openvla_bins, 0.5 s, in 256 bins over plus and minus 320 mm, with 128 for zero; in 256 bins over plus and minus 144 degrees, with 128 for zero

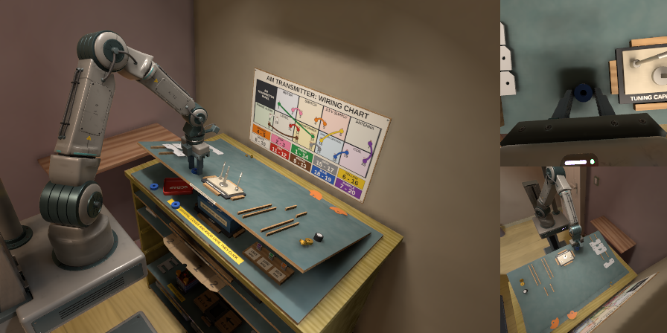R -204 8 1243, -7 82 56, 70 45 -56, 40. Base. Camera 1700, 7 -83 -56

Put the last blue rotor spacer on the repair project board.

128 127 127 128 128 128 67 128 128 128
